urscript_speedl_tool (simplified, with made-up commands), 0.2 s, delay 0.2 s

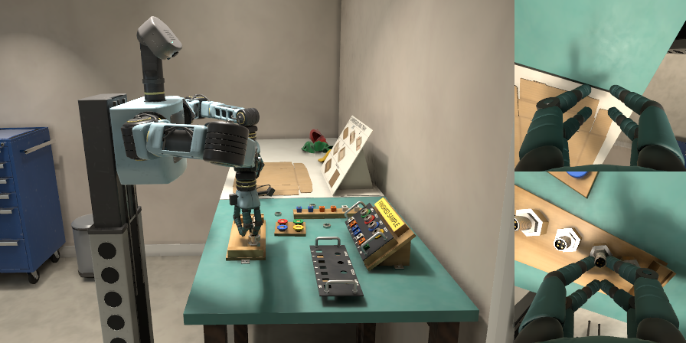R -42 516 1235, 0 100 0, 43 0 -90, 10, tips 19 -13 131, 19 13 131, -19 6 128, -19 -6 128. L -41 450 1646, 0 100 0, -96 0 -28, 24, tips 19 20 131, 19 -20 131, -19 -20 131, -19 19 131. Base. Camera 561, -1 26 97, 100 3 0

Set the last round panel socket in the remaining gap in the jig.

right: speedl(in_tool([0.000, 0.000, 0.000, 0.00, 0.00, 0.00]), a=5)
right: rq_move(202)
right: set_thumb([0.000, -0.022, 0.000])
right: set_index([0.000, 0.025, 0.001])
right: set_middle([0.000, 0.032, 0.011])
right: set_ring([0.000, -0.032, 0.011])
left: speedl(in_tool([0.000, -0.002, 0.001, 0.00, 0.00, 0.00]), a=5)
left: rq_move(199)
left: set_thumb([0.000, 0.000, 0.000])
left: set_index([0.000, 0.000, 0.000])
left: set_middle([0.000, 0.000, 0.000])
left: set_ring([0.000, 0.000, 0.000])
set_base([0.000, 0.000, 0.00])
